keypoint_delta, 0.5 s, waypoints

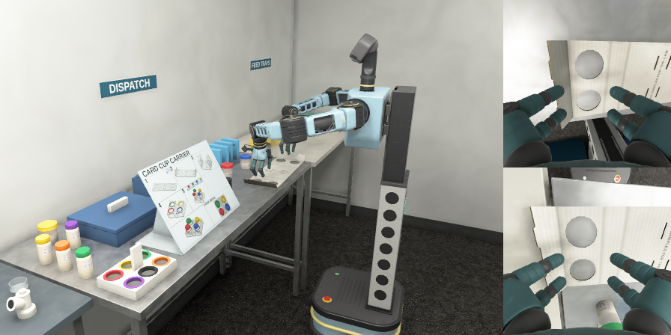R 196 625 2071, -3 100 -8, -40 -8 -91, 57, tips 19 -37 119, 19 37 119, -19 37 119, -19 -38 119. L 50 618 1739, 9 98 20, 39 -22 89, 57, tips 19 36 118, 19 -37 119, -19 -37 119, -19 37 119. Base. Camera 1530, 0 32 95, 100 0 0

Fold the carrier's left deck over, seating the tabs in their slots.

R476538445514489534510511526t500499501i500501501m500501501r500499501 L476523448523456553525500559t500501501i500499501m500499501r500501501 B500500500
